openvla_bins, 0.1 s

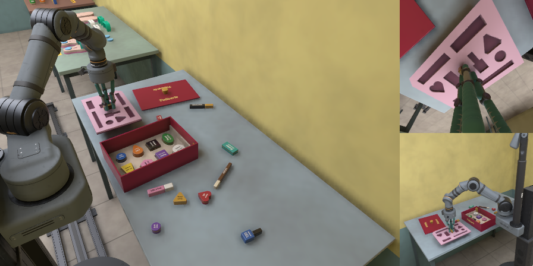R -403 -120 1241, 0 78 62, 51 54 -67, 20. Base. Camera 755, 0 -78 -63

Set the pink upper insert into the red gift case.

136 125 112 129 138 136 24 128 128 128
